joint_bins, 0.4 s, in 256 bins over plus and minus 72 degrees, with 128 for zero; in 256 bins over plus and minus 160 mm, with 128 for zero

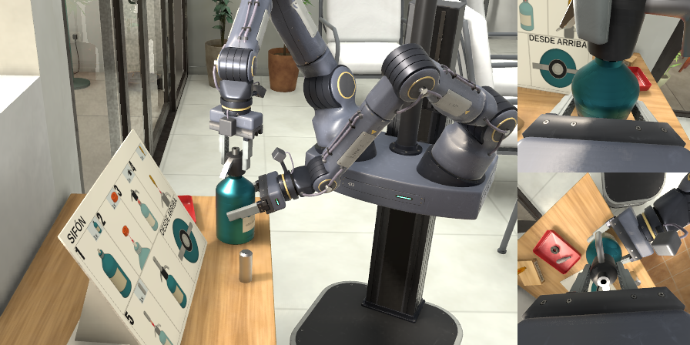R joints 17 21 18 102 -30 62 -163, 441 -270 196, 0 0 -100, 2 100 0, 46. L joints -32 73 10 99 -12 -42 -23, 443 -274 83, 47 -80 -37, -87 -50 0, 89. Torso joints 480. Base. Camera 1546 359 773, -80 -41 -43, -47 88 3

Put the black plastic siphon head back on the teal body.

126 128 125 129 128 126 140 79 128 128 128 128 128 128 128 181 128 128 128 128
